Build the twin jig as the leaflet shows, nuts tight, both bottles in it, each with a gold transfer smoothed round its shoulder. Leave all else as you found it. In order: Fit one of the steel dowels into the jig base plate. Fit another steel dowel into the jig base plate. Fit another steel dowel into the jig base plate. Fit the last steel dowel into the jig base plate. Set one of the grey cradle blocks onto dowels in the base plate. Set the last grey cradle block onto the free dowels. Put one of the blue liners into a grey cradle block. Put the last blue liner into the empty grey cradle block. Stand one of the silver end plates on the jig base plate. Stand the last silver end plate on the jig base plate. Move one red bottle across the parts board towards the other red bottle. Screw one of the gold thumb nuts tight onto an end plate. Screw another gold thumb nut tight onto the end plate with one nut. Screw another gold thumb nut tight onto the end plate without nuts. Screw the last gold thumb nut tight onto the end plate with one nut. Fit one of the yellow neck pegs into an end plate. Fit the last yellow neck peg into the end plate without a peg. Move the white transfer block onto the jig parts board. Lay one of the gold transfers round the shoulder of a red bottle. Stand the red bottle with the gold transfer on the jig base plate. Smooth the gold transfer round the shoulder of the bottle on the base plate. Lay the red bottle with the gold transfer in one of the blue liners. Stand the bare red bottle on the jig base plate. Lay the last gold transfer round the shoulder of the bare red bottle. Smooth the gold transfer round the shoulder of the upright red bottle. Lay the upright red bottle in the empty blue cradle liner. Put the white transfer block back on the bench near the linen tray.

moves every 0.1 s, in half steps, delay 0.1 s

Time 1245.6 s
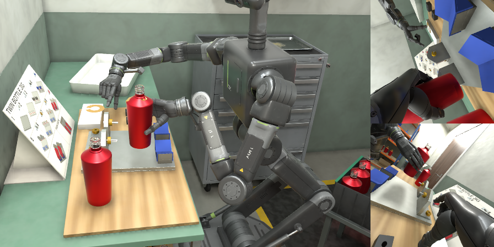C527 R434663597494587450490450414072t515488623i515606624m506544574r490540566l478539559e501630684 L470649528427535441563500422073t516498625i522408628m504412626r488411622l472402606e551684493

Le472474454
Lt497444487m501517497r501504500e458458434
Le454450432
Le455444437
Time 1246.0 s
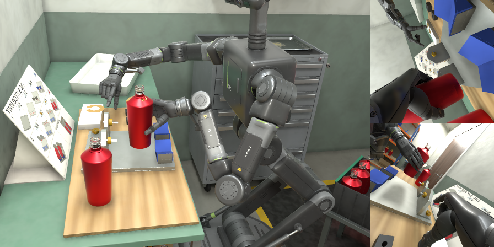C527 R434663597494587450490450414072t515488623i515606624m506544574r490540566l478539559e501630684 L470649528427534441563500422073t516498625i522408628m505412626r488411622l472402606e544677481

Le455440441
Le457438448
Le461440456
Le474460473
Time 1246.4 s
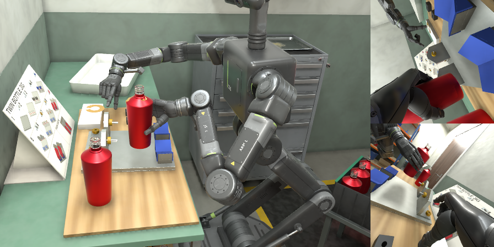C527 R434663597494587450490450414072t515488623i515606624m506544574r490540566l478539559e501630684 L470649528427534441563500422073t516498625i522408628m505412626r488411622l472402606e536664470

hold
hold
hold
L501494503502502494500
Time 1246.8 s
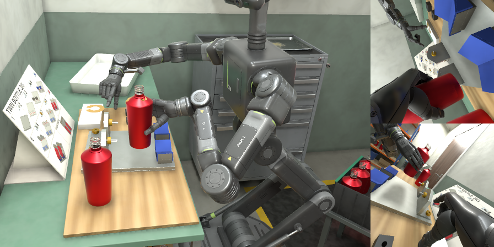C527 R434663597494587450490450414072t515488623i515606624m506544574r490540566l478539559e501630684 L470649528427535441563500422073t516498625i522408628m505412626r488411622l472402606e534662469

L498492506506502489500
L495490509507504486500
L493490512509506482500
L491488514511508476500
